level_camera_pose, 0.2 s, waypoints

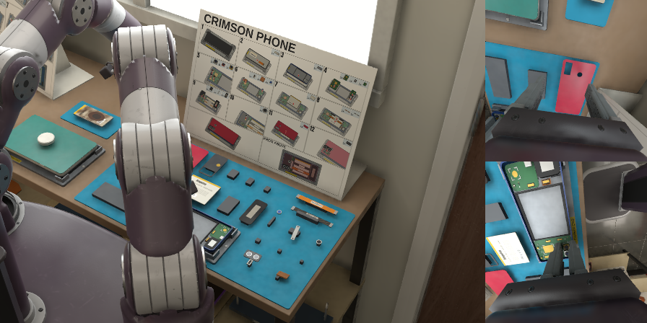R -155 1029 970, 0 100 0, -53 0 -85, 15. L -202 999 1207, 0 100 0, 54 0 84, 78. Base. Camera 1066, 1 67 74, 100 -1 0
R461757492500600500447500415015 L450750552500600500554500584078 B500500500

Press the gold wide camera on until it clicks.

hold
